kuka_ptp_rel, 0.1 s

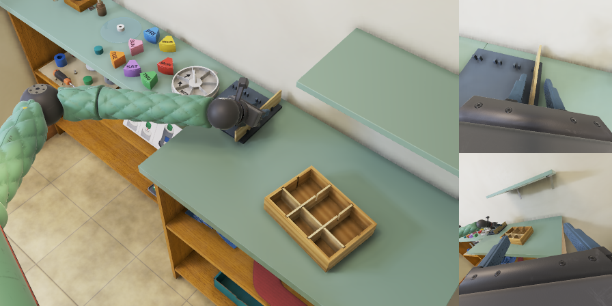R joints 1 26 67 144 -93 84 -6, 417 -551 1080, 96 29 -7, 28 -96 -7, 110. L joints 77 39 -82 99 -150 66 69, 968 137 880, 82 -1 -58, -2 -100 0, 36. Torso joints 541. Base. Camera 96 -451 1979, 48 39 -78, 63 -78 0

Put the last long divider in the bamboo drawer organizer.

L: GRIP(0.1)
